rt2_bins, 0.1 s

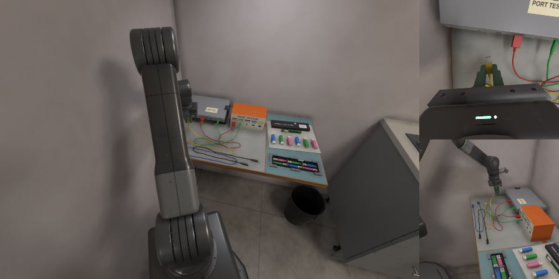R 677 -109 883, 21 -7 -97, -29 -96 0, 14. Camera -90 -21 1516, 67 -18 -72, -26 -97 0

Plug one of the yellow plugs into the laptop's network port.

0 132 123 124 128 127 117 255
